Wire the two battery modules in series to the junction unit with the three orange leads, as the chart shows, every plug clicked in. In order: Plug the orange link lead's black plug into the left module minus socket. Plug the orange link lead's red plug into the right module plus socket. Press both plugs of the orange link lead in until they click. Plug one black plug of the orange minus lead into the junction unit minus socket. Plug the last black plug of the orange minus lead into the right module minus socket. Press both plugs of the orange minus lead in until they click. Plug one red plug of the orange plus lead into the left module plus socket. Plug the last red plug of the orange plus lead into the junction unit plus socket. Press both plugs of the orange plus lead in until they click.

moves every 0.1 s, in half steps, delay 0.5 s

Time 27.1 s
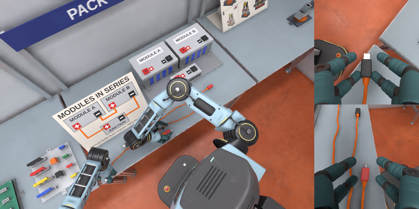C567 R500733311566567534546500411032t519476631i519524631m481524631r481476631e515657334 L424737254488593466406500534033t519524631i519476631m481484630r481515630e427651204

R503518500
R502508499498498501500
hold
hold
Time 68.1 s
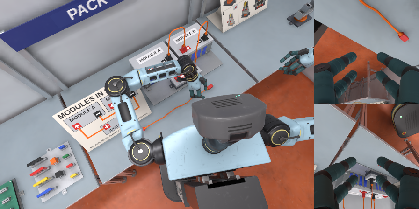C567 R648694379458589517464500407033t519476631i519525631m481524631r481476631e663672302 L546711356542589484536500593033t519524631i519476631m481475632r481525631e451662336

hold
hold
hold
hold
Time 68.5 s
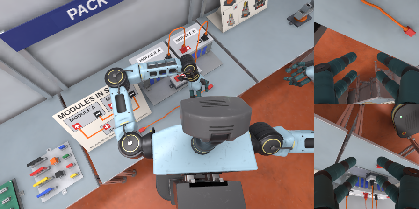C567 R650694366460589521454500411033t519476631i519525631m481524631r481476631e656672286 L546711354540589479546500589033t519524631i519476631m481475632r481525631e450662346

hold
R473502511496492491500 L479500489504492509500
R451510528491484482500 L460504477511482522500
R420522546486474468500 L439506466517470535500
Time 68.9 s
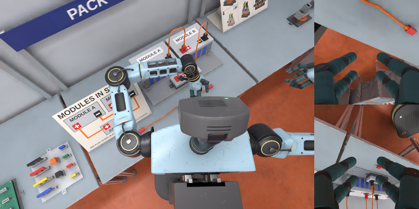C567 R651694364460589522453500412033t519476631i519525631m481524631r481476631e654672283 L547712354539589479547500588033t519524631i519476631m481475632r481525631e450662348

R397530556484466459500 L423512461517462545500
R380538556484460452500 L414516460517458552500
R373546551486458448500 L410520461514456555500
R372552543492458446500e462434612 L407522460511456557500
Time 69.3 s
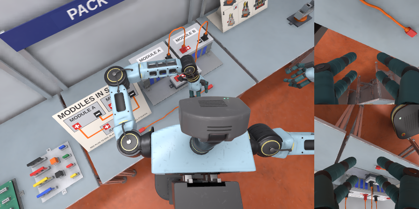C567 R648695365462591519456500410033t519476631i519525631m481524631r481476631e654672283 L545712353537591481545500589033t519524631i519476631m481475632r481525631e449661347

R370554534494458446500e447434616 L400524455505456559500
R371552525499458446500 L392524451500456560500
R372550520502456446500 L382524447498456560500
R370548514506456445500 L374524443495456559500
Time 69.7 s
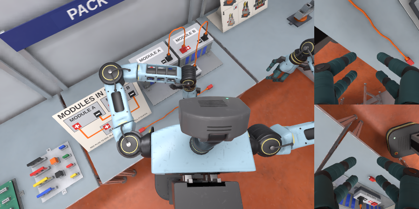C567 R630701375485599504476500403033t519476631i519525631m481524631r481476631e654661296 L531714347513599497522500597033t519524631i519476631m481475632r481525631e447652345

R370548508509456446500 L368524439490456560500
R371548503513456448500e361482608 L367526438486456558500e483508498
R372548500516458448500 L367526441481456557500
R375548497520458450500 L371526443478456554500
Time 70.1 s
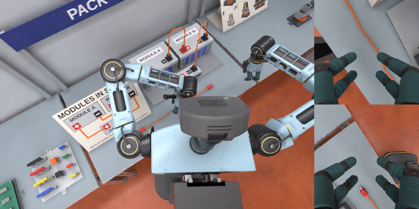C567 R608711381520598500503500400033t519476631i519525631m481524631r481476631e645649317 L512719338478597498494501600033t519524631i519476631m481475632r481525631e450645345

R384552496522460453500 L382530447476460548500
R414554493519466463500 L413538461481472535500
R450552493516474475500 L449544476489484521500
R481534495510484487500 L479532489
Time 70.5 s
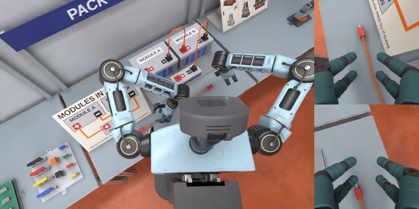C567 R585720383550585515530500405033t519476631i519525631m481524631r481476631e623644338 L488724327448583482467500594033t519524631i519476631m481475632r481525631e448645344

hold
L502502496
R502500499
L500500497500498500500
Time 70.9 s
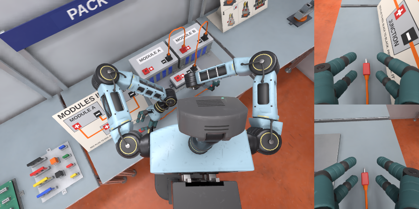C567 R566729382566565538551499414033t519476631i519525631m481524631r481476631e594648351 L468729318435564459447501585033t519524631i519476631m481475632r481525631e441650343

hold
hold
hold
hold
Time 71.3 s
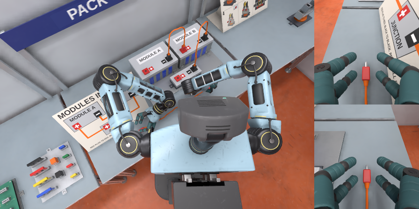C567 R565732382566561544555500417033t519476631i519525631m481524631r481476631e588651352 L466732317434562457445500584033t519524631i519476631m481475632r481525631e441653344

R503498498 L502500499
R505500496 L504500499
R506500498
hold
hold
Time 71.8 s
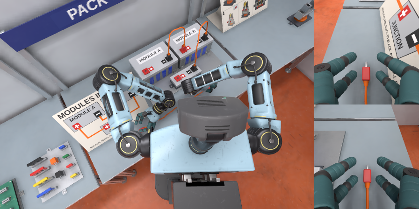C567 R565732382566561544555500417033t519476631i519525631m481524631r481476631e588651352 L466732317434561456445500583033t519524631i519476631m481475632r481525631e441653344

hold
R503518498498500501500 L499518496503500498500
R506538501497502502500 L496536495504502495500
R507552502496502505500 L495550494505502494500
R507554502 L496552495
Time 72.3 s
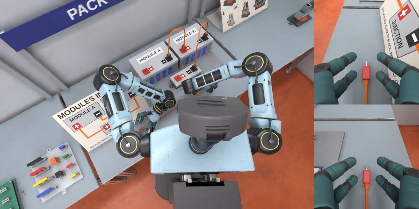C567 R566732382566561544555500417033t519476631i519525631m481524631r481476631e589651352 L467733318434561456445500583033t519524631i519476631m481475632r481525631e442653344

R506546501 L496544495502500496500
R504534499 L499532496
R500518497 L500518497
L500508497502500499500
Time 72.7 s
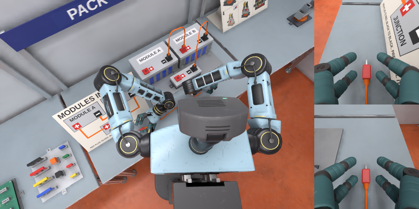C567 R566736383566562542554499416033t519476631i519525631m481524631r481476631e589652352 L466737317435563457445500584033t519524631i519476631m481475632r481525631e442655344

hold
hold
hold
Lm500511501r500489501
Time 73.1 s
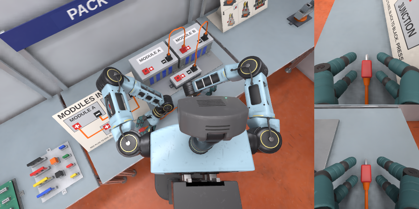C567 R567745383565564542554500416033t519476631i519525631m481524631r481476631e588658353 L466744317436565458445500584033t519524631i519476631m481475632r481525631e442660345

Lm500520494r500480494
Lm500520493r500480493
Lm500520492r500480492
Lm500519492r500481492
Lm500519492r500481492
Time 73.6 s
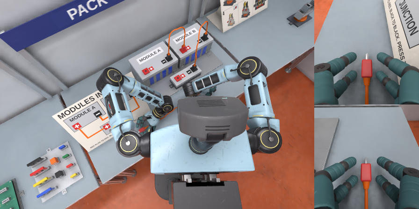C567 R567745383565564542554500416033t519476631i519525631m481524631r481476631e588659353 L466745317437565458445500584033t519524631i519476631m481475632r481525631e442660345

Lm500519491r500481491
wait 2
Rm500489501r500512500
Rm500480493r500520493
Rm500480493r500520493
Rm500481492r500519492
Rm500481492r500519492
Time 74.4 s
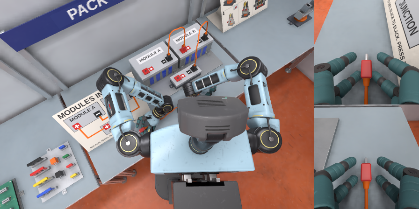C567 R567745383565564542554500416033t519476631i519525631m481524631r481476631e588659353 L466745317437565458445500584033t519524631i519476631m481485630r481515630e442660345

Rm500481491r500519491
hold
hold
hold
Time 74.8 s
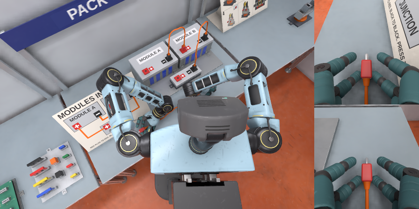C567 R567745383565564542554500416033t519476631i519525631m481516630r481485630e588659353 L466745317437565458445500584033t519524631i519476631m481485630r481515630e442660345

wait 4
R498476504496500505500 L498476501504500495500
R496450508493500510500 L495450506507500490500
R497416512489502518500 L490416513513502480500
R500392513485504527500 L487390520516506475500
R510380507483512533500e586428465 L491372532519516468500
R524378495481522537500e594438456 L498366544521528464500
R537388482480530540500e597454449 L507370555518540461500
R542398473480536543500 L513378563517546459500
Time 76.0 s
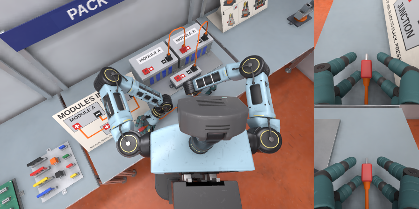C567 R567741384563566540554500416033t519476631i519525631m481516630r481485630e590656353 L465741317439568460445500584033t519524631i519476631m481485630r481515630e439657343

R540404467483538543500 L519382568513550458500
R536406465486540544500 L526384573510550457500
R529408463488540544500 L533384573506552455500e478494459
R524410462490540546500 L539384574505552454500e492490476
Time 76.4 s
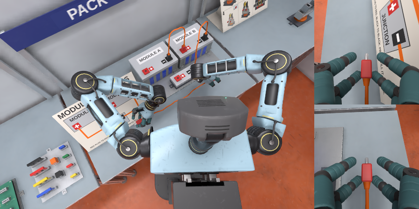C567 R568721385551581529549501413033t519476631i519525631m481515630r481485630e605643347 L464720324451583474453500588033t519524631i519476631m481485630r481515630e423642328

R515412463492540546500 L543386576502550453500e502490496
R503416468496538548500 L543390580496550452500e514488515
R481424479498538550500 L539402588492548450500
R457436493500536550500 L530414598490546450500
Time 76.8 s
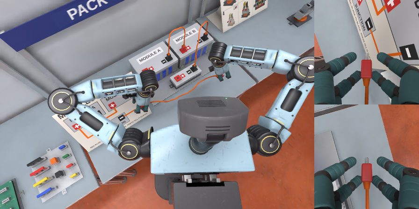C567 R574704379531595510528501404033t519476631i519525631m481515630r481485630e623639337 L467699336471596494481501598033t519524631i519476631m481485630r481515630e412639312

R424454513504532552500 L515432609486542448500
R397472530507528552500 L497452615484536449500
R380494546506522548500e473496533 L479478614483528455500
R370510557507516542500e459498549 L463498606485520461500
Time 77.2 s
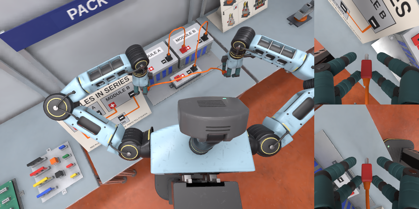C567 R576688373503600501504501400033t519476631i519525631m481515630r481485630e635639326 L475678351499600499513501599033t519524631i519476631m481485630r481515630e412637310

R369524562508512534500 L453516596486512468500
R372536563509508531500 L450530586487508472500
R381558558509506528500 L454554575489506476500
R396584549508506527500 L463578563490506480500
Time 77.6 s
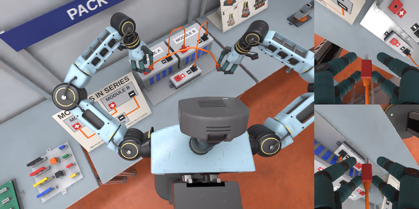C567 R564678374472596506483501401033t519476631i519525631m481515630r481485630e637641324 L479665369529595487539501592033t519524631i519476631m481485630r481515630e418637320

R429614532507506520500 L480608543492504486500
R458634514505506514500 L494630522496504491500
R480640500504504509500e490552520 L505638506498504494500
R490634493503504508500e492550516 L507632500e497554510
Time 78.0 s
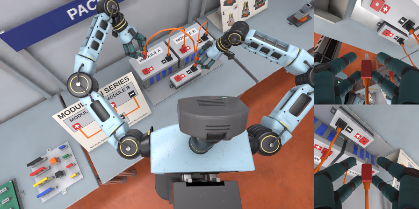C567 R540682385453587512475500403033t519476631i519525631m481515630r481485630e628641334 L471666388547584474548500588033t519524631i519476631m481485630r481515630e427642331

R497610492e494544512 L506606498499502498500e506540508
R498582494502502503500e493536510 L505576496
R499548496e495522506 L503542498
Re495508504
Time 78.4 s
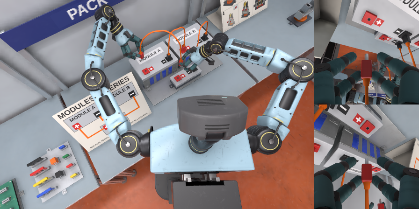C567 R525700393443581516472499404033t519476631i519525631m481515630r481485630e620649342 L466683397555577467551500586033t519524631i519476631m481485630r481515630e432652339

R502504496
hold
hold
R502502499 L502500496
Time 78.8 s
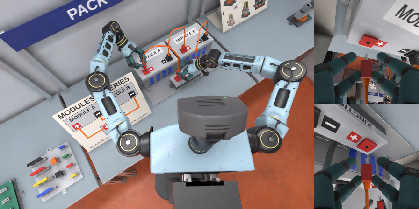C567 R523720392440578518471500404033t519476631i519525631m481515630r481485630e619656344 L467704397556575465553500585033t519524631i519476631m481485630r481515630e432660340

R505510496501500504500 L503510498502500499500
R506520495503500508500 L504520499
R505524494 L504524499
R504522495 L503520498
